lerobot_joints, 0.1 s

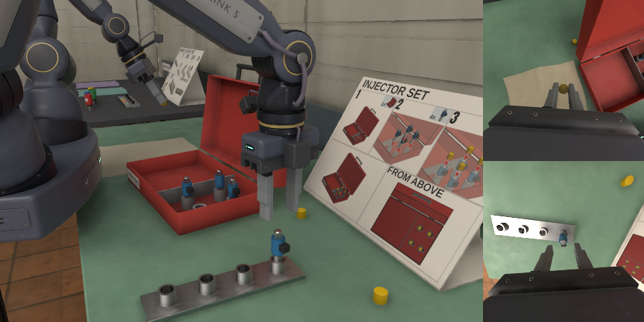R joints 28 40 24 89 -42 58 -102, 507 -317 120, 0 0 -100, 89 45 0, 42. L joints 4 -10 -23 143 -16 12 -24, 322 308 185, 50 -5 -87, -10 -100 0, 18. Torso joints 568. Base. Camera 364 -840 382, 15 93 -33, 99 -17 -1
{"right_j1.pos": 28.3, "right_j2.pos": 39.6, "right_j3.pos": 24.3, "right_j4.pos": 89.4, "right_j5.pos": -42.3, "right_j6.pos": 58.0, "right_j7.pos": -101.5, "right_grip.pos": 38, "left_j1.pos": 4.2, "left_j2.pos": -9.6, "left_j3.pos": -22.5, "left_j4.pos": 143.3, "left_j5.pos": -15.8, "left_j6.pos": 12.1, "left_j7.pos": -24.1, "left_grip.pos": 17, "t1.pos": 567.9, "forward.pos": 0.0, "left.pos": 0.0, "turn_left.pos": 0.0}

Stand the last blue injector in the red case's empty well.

{"right_j1.pos": 28.4, "right_j2.pos": 40.0, "right_j3.pos": 24.1, "right_j4.pos": 89.5, "right_j5.pos": -42.6, "right_j6.pos": 57.4, "right_j7.pos": -101.3, "right_grip.pos": 38, "left_j1.pos": 4.2, "left_j2.pos": -9.6, "left_j3.pos": -22.5, "left_j4.pos": 143.3, "left_j5.pos": -15.8, "left_j6.pos": 12.2, "left_j7.pos": -24.0, "left_grip.pos": 9, "t1.pos": 567.8, "forward.pos": -0.1, "left.pos": -0.1, "turn_left.pos": 0.0}
